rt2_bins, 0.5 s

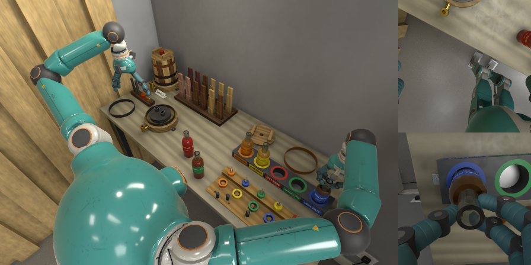R 578 -378 970, -1 1 -100, 0 100 1, 11, tips 0 -12 145, 12 21 146, -12 11 146. L 306 399 1173, 0 0 -100, 42 -91 0, 126, tips 0 75 145, 12 -74 147, -12 -74 147. Base. Camera -46 -370 1726, 47 51 -72, 70 -72 -5

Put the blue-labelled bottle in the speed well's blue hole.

0 128 128 126 128 128 128 222 128 109 136 128 148 135 128 138 132 128 128 128 128 128 128 0 128 128 128 128 128 128 128 128 128 128 128 128
